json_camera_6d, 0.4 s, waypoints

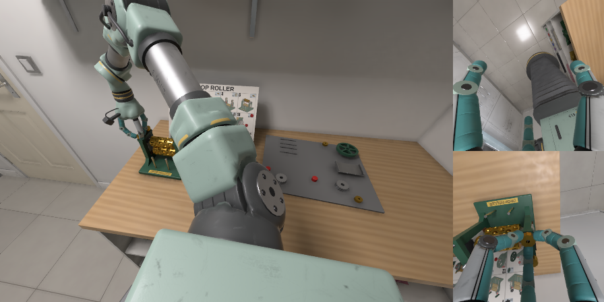R -340 -64 687, -1 74 67, -66 -51 56, 20, tips 0 -18 146, 15 8 146, -16 9 146. L -422 123 81, 0 74 67, 18 -66 73, 142, tips 0 82 147, 71 -41 147, -71 -41 147. Base. Head -80 42. Camera 580, 0 -74 -67
{"right": {"position": [-0.340, -0.064, 0.687], "rotation": [-0.754, 0.435, -0.493, -0.657, -0.507, 0.558], "gripper": 0.020, "thumb": [0.000, -0.018, 0.146], "index": [0.015, 0.008, 0.146], "middle": [-0.016, 0.009, 0.146]}, "left": {"position": [-0.422, 0.123, 0.081], "rotation": [-0.984, -0.120, 0.129, 0.176, -0.660, 0.731], "gripper": 0.142, "thumb": [0.000, 0.082, 0.147], "index": [0.071, -0.041, 0.147], "middle": [-0.071, -0.041, 0.147]}, "base": [0.000, 0.000, 0.000], "head": [-1.394, 0.734]}

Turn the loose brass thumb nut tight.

{"right": {"position": [-0.340, -0.064, 0.686], "rotation": [-0.691, 0.476, -0.543, -0.722, -0.466, 0.510], "gripper": 0.026, "thumb": [0.000, -0.022, 0.146], "index": [0.018, 0.010, 0.146], "middle": [-0.019, 0.010, 0.146]}, "left": {"position": [-0.421, 0.123, 0.081], "rotation": [-0.984, -0.120, 0.129, 0.176, -0.660, 0.731], "gripper": 0.142, "thumb": [0.000, 0.082, 0.147], "index": [0.071, -0.041, 0.147], "middle": [-0.071, -0.041, 0.147]}, "base": [0.000, 0.000, 0.000], "head": [-1.392, 0.734]}
